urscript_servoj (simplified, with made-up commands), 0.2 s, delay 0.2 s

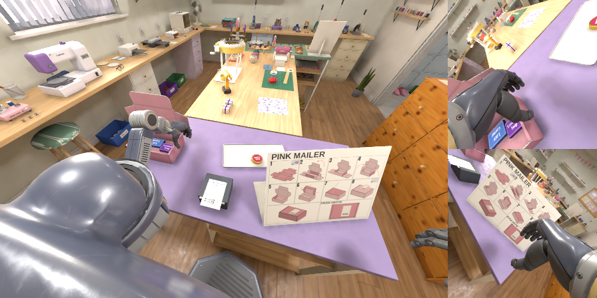R joints 102 74 -76 107 111 -74 -47, 378 -340 1012, 12 13 -98, 65 73 18, 60, tips 15 9 125, 21 84 126, 4 84 125, -13 85 121, -28 87 109. L joints 87 38 -48 99 48 -85 -21, 426 476 922, 6 1 -100, -100 -4 -6, 62, tips 15 -8 124, 21 -85 125, 4 -85 125, -13 -86 122, -27 -88 109. Torso joints 570. Base. Head 32 48. Camera 99 42 1430, 56 36 -74, 53 -85 0
right: servoj([1.7735, 1.2850, -1.3295, 1.8672, 1.9427, -1.2887, -0.8118])
right: rq_move(96)
right: set_thumb([0.015, 0.009, 0.125])
right: set_index([0.021, 0.084, 0.126])
right: set_middle([0.004, 0.084, 0.125])
right: set_ring([-0.013, 0.085, 0.121])
right: set_little([-0.028, 0.087, 0.109])
left: servoj([1.5100, 0.6627, -0.8296, 1.7365, 0.8353, -1.4783, -0.3583])
left: rq_move(91)
left: set_thumb([0.015, -0.008, 0.124])
left: set_index([0.021, -0.085, 0.125])
left: set_middle([0.004, -0.085, 0.125])
left: set_ring([-0.013, -0.086, 0.122])
left: set_little([-0.027, -0.088, 0.109])
set_torso([0.570])
set_base([0.000, 0.000, 0.0000])
set_head([0.5612, 0.8388])

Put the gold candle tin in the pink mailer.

right: set_little([-0.028, 0.086, 0.109])
left: servoj([1.4131, 0.6554, -0.8705, 1.8014, 0.7909, -1.5232, -0.2655])
left: rq_move(80)
left: set_thumb([0.015, -0.006, 0.124])
left: set_index([0.021, -0.087, 0.125])
left: set_middle([0.004, -0.087, 0.125])
left: set_ring([-0.013, -0.087, 0.122])
left: set_little([-0.027, -0.089, 0.109])
set_base([0.000, 0.000, -0.0001])
set_head([0.5594, 0.8392])
